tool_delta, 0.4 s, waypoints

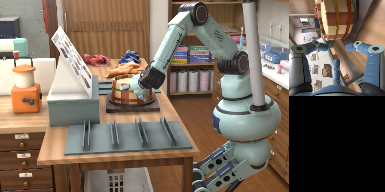R -53 495 1689, -35 42 83, -34 77 -54, 48, tips 0 -32 132, 27 16 132, -27 16 133. Base. Camera 633, 0 30 95, 100 0 0

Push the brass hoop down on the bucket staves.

R498491557519496502499t500500501i500500500m500500500 B500500500
